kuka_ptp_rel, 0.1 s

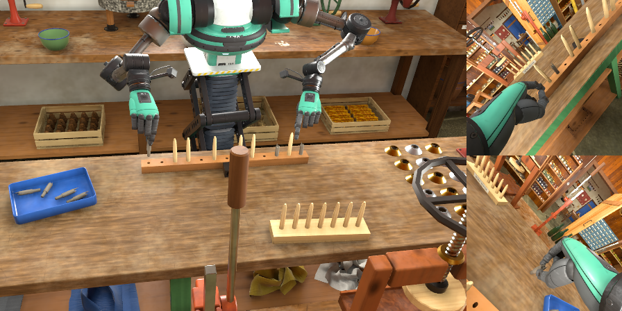R joints 31 46 0 105 42 -76 3, 576 -384 175, 20 -10 -97, 98 11 19, 2, tips 16 34 124, 16 57 126, 7 44 64, -10 43 57, -22 42 52. L joints 62 71 -75 130 36 -46 48, 459 156 58, 15 -7 -99, -89 43 -16, 0, tips 32 -78 95, 29 -110 122, 5 -40 64, -10 -38 59, -22 -37 55. Torso joints 236. Base. Camera 1654 -501 913, -76 26 -59, 29 96 6

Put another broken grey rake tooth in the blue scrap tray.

R: PTP_REL {A1 -0.67, A2 0.77, A3 1.78, A4 -2.38, A5 0.43, A6 1.90, A7 -1.41}
R: GRIP(0.0)
